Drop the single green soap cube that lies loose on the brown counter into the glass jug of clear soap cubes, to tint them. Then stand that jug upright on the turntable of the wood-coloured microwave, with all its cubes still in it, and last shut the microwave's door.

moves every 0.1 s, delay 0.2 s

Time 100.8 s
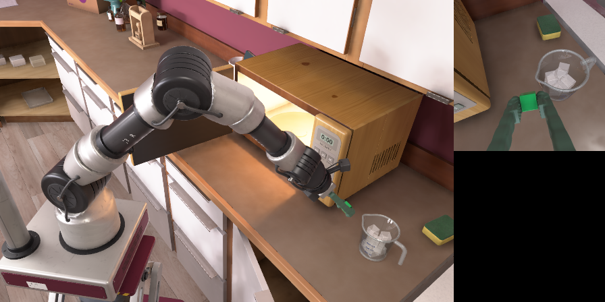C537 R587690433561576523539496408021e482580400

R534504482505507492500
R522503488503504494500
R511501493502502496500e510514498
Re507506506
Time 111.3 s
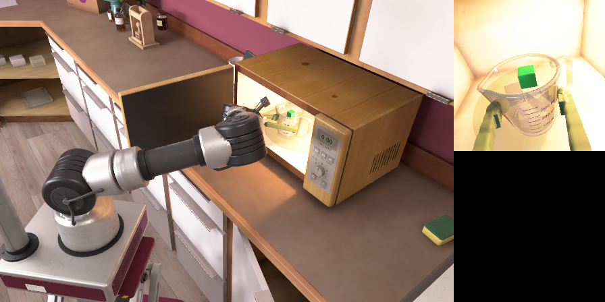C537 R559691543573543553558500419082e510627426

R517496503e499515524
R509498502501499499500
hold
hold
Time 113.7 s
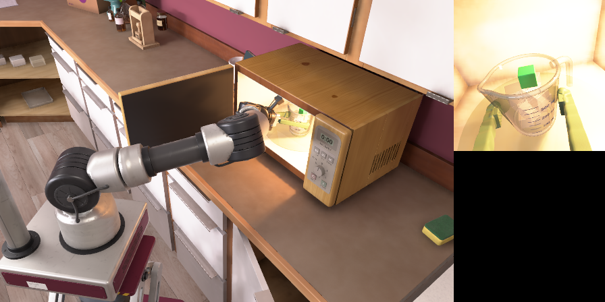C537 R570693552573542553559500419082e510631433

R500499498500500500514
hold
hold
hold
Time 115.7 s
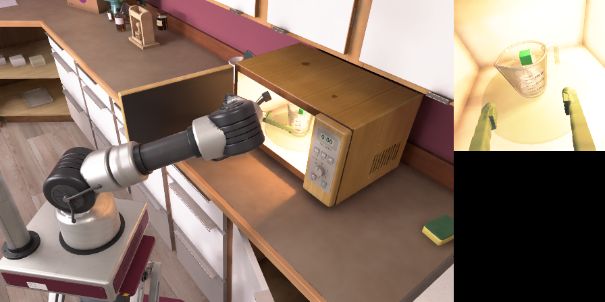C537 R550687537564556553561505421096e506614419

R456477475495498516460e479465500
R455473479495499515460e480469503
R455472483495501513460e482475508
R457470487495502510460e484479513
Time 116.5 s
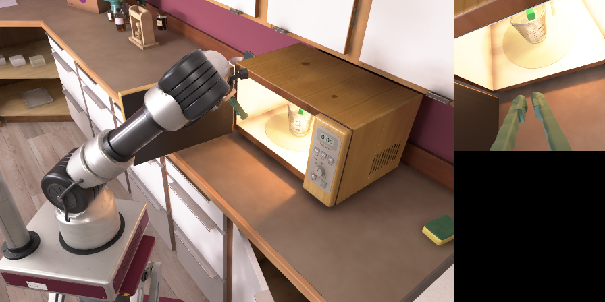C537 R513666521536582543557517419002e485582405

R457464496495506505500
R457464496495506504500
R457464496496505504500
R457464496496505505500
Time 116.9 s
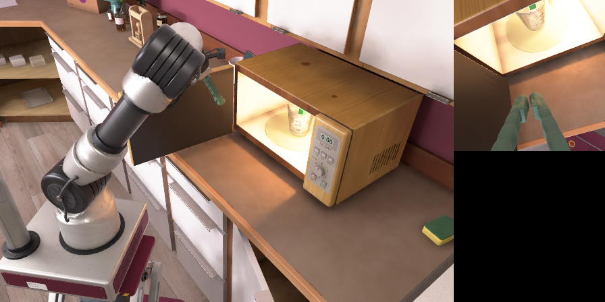C537 R495652519535587534549515414002e474572408

R457467501494506505500
R457470508493507504500
R461477516492507504500e479491561
R466483518492507503500e482497567
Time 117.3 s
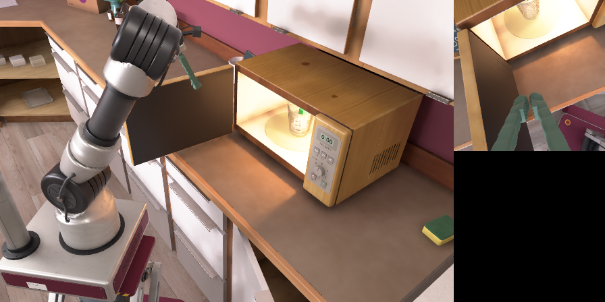C537 R477638519532591525541510409002e464565413

R471487521492507502500e489505570
R476492524492507502500e500515574
R479495526492506502500
R479501528491506502500
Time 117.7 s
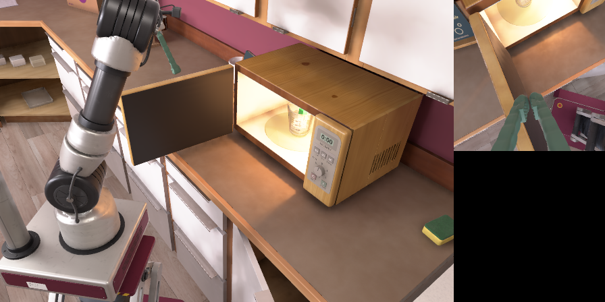C537 R462631528531595510530500405002e453561432

R477507531491506501500
R477518530491506501500
R482531522493504500500
R490539512497502500500
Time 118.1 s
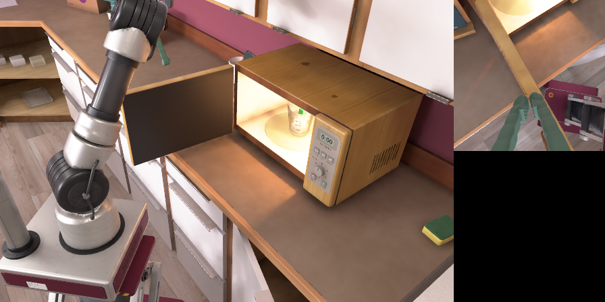C537 R452631541528596493520487403002e453569458

R496542503500501500500
R499539499
R500528498
R500515498
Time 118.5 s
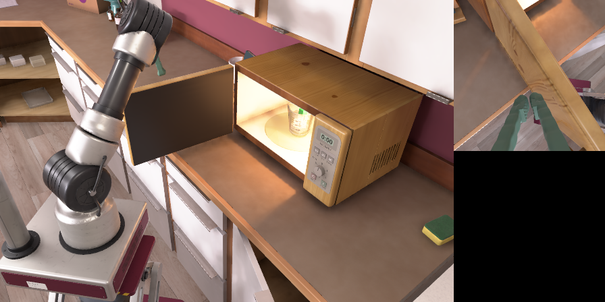C537 R447647548528595484515480403002e453578472

hold
hold
hold
hold
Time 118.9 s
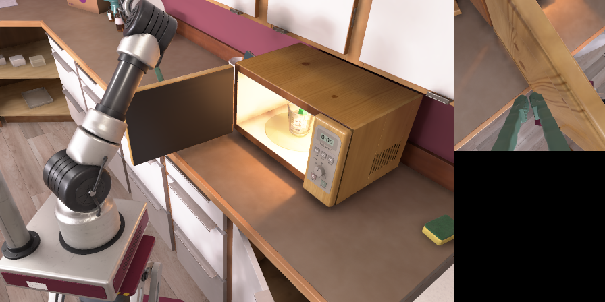C537 R447655548528595485515480403002e455580473

R504499491
R508499483501499500500
R512498477
R514497473501498501500
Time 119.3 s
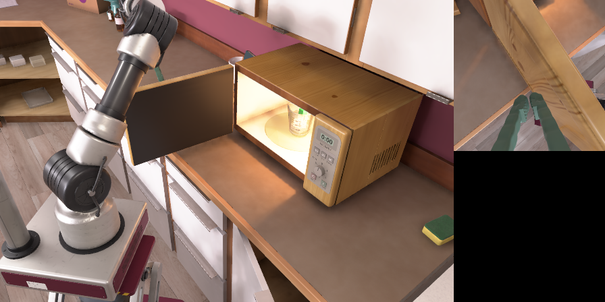C537 R448656547527595485516480403002e455579472

R517498470501497501500
R521498467502497500500
R526498465502497500500e515499479
R529497465502496500500e516500478
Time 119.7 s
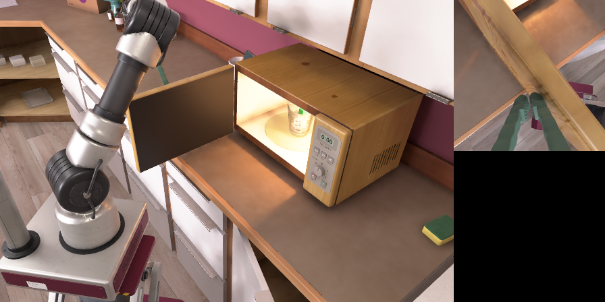C537 R455656535528595488519482404002e459573460

R533498467502496500500
R536498468503496500500
R538498471503496500500
R540498474502496500500
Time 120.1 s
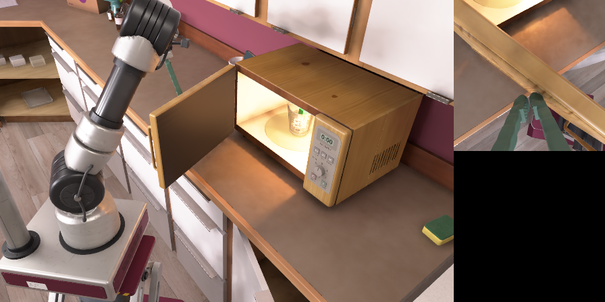C537 R468655521529595493525486404002e461567442

R542498478502496500500
R543499482502496499500
R542499485502496499500
R539499489503496499500
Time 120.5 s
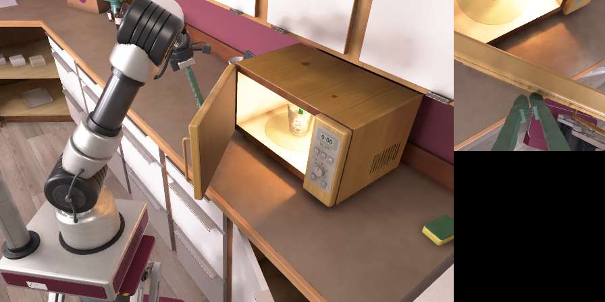C537 R486655512529596499531489406002e464566427

R537499492502496499500
R535498495502497499500
R532499497502497499500
R529499499502497499500
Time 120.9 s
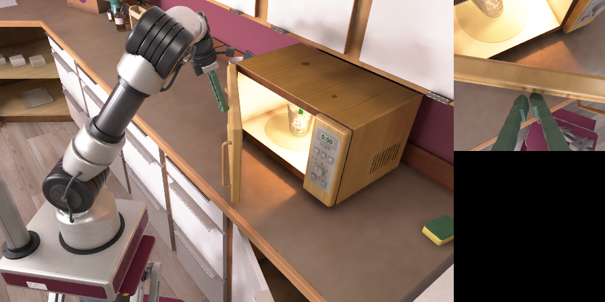C537 R503655509530595503537491407002e470569419

R526499500502498499500
R524499501502498499500
R522499502501498499500
R521499502501498499500
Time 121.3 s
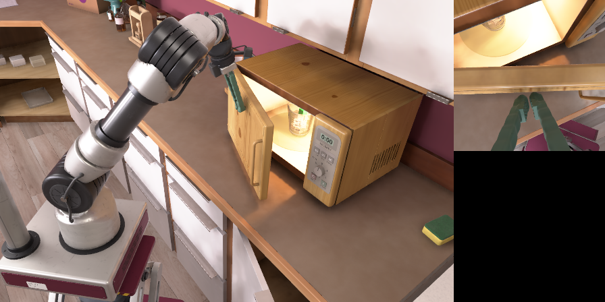C537 R515655509531595507540494409002e476573418

R519499503502498499500e519518519
R517499503502498499500e518518520
R515499502501498499500e515516521
R513499503e513515522
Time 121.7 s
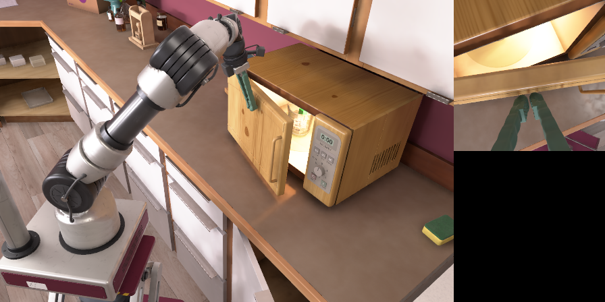C537 R524655511531595509543495410002e481577418

R512499503501499499500
R512499503501499499500
R511499503501499499500
R509499503501499499500
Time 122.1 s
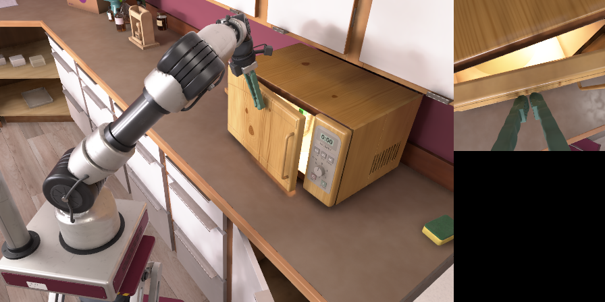C537 R530655514532594511545495411002e484580419

R508499502501499500500
R507499501501499500500
R505499500
hold
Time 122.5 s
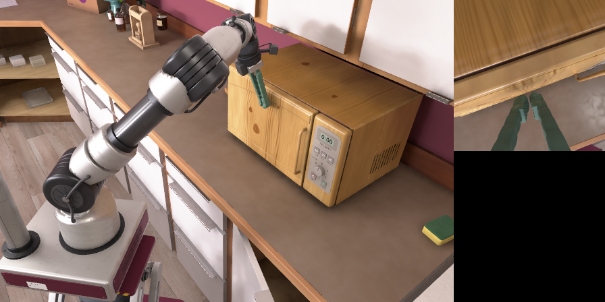C537 R534655516532594512546496411002e486583421

hold
hold
hold
hold
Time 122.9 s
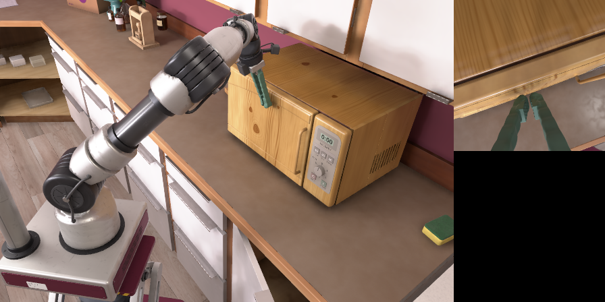C537 R535655516532594512546496411002e487583422

hold
R500498497
hold
hold
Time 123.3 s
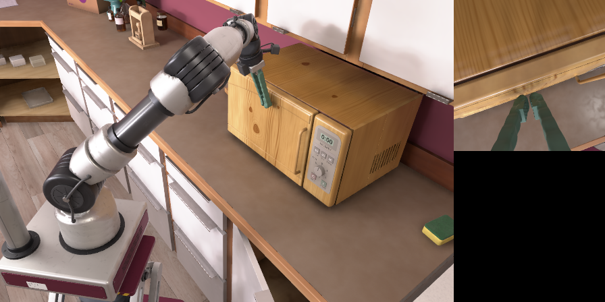C537 R535655516532594512546496411002e487583421

hold
R493496493501500500540
R485493487501500500540
R474487479500500500540
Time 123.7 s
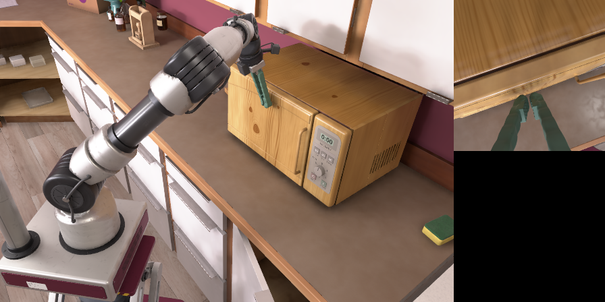C537 R534655516532594512546496411002e486583421

R467483474500500500540
R465482472500500500540
R465483472500500501537
R473487478
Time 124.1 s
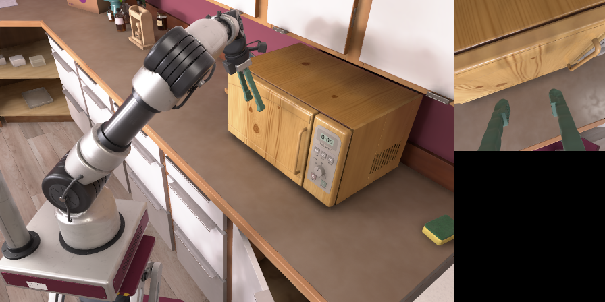C537 R523650507533594512546496411072e479576413

R483491485500500501500
R492495492
hold
R499498497
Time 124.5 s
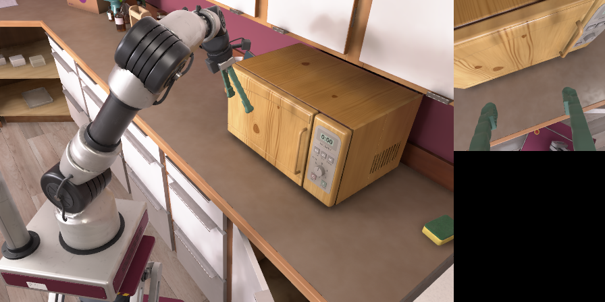C537 R513646500533594513546496411096e469569404

hold
R500499497
hold
hold
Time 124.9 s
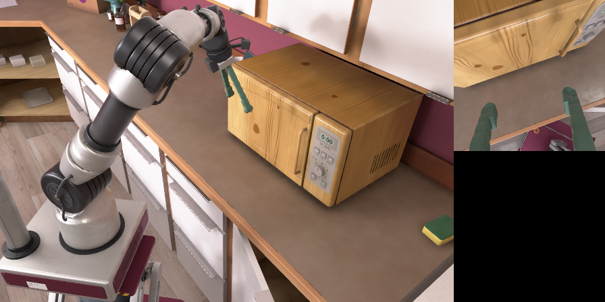C537 R512645500533594512546496411096e469569404

hold
hold
hold
hold
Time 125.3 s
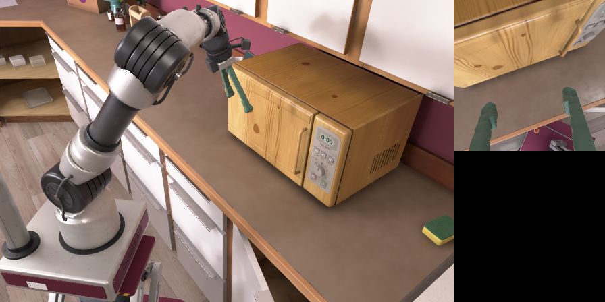C537 R513645500532594512546496411096e469569404

hold
hold
hold
hold
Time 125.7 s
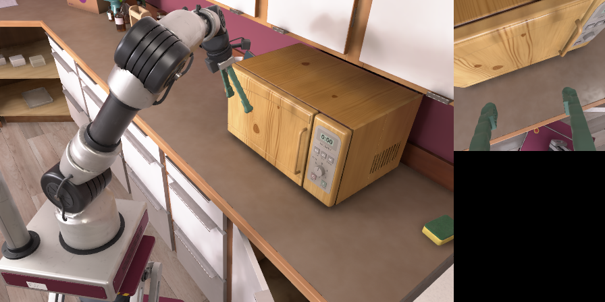C537 R513645500532594512546496411096e469569404

hold
hold
hold
hold
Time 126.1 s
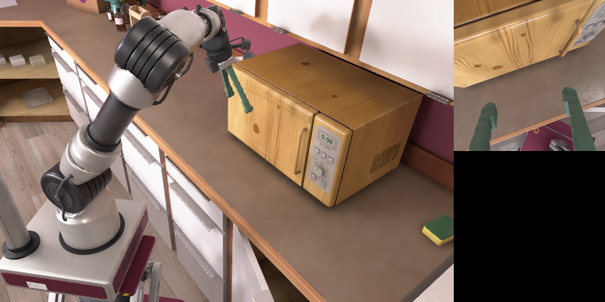C537 R513645500532594512546496411096e469569404

done
